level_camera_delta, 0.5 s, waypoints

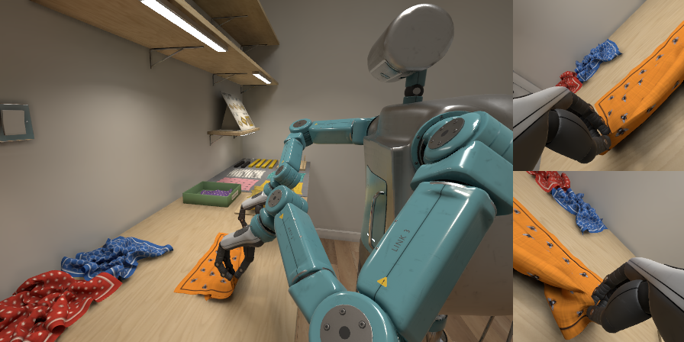R -16 385 810, -7 100 1, -98 -7 21, 0, tips 16 43 122, 21 56 124, 4 57 124. L -46 375 541, -6 100 1, 98 6 -20, 0, tips 16 -42 122, 22 -55 124, 4 -57 124. Base. Camera 1220, 0 22 98, 100 -1 0

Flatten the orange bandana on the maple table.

R533524493499500497500t501505498i500495498m500501500 L539533492499500497500t501495498i499504499m500500500 B500500500
